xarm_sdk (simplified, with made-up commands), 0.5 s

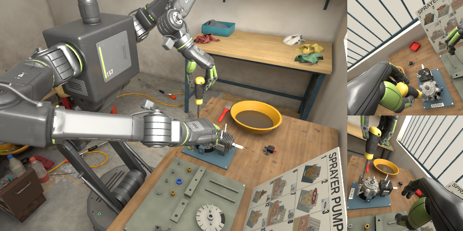R 495 -139 1018, 3 35 -94, 56 77 30, 45, tips 15 17 124, 24 77 125, 7 77 125, -10 40 66, -21 39 60. L 417 39 1102, -1 1 -100, -98 -22 1, 29, tips 15 -22 124, 21 -66 125, 4 -67 125, -13 -61 122, -28 -62 109. Base. Camera 645 -598 1476, -37 71 -60, 89 45 -2
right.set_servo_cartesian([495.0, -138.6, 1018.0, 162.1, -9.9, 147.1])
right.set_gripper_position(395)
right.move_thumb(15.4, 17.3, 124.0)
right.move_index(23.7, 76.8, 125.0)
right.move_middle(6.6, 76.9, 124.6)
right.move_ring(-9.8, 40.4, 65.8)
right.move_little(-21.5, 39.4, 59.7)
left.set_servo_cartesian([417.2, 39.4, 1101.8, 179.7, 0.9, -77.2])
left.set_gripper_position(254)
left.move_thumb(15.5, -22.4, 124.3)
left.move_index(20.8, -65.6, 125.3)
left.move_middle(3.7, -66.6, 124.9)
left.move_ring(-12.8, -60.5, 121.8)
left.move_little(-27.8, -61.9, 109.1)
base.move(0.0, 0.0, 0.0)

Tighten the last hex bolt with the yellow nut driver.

right.set_servo_cartesian([495.0, -138.1, 1018.0, 162.2, -9.9, 147.1])
right.move_thumb(15.1, 16.7, 123.9)
right.move_index(23.5, 77.2, 125.0)
right.move_middle(6.3, 77.6, 124.6)
right.move_ring(-9.8, 40.4, 65.6)
right.move_little(-21.5, 39.6, 59.4)
left.set_servo_cartesian([414.3, 41.3, 1101.6, 179.5, 0.4, -131.6])
left.set_gripper_position(64)
left.move_thumb(19.5, -65.6, 105.9)
left.move_index(20.3, -44.4, 116.6)
left.move_middle(4.5, -50.4, 119.0)
left.move_ring(-12.8, -60.3, 121.8)
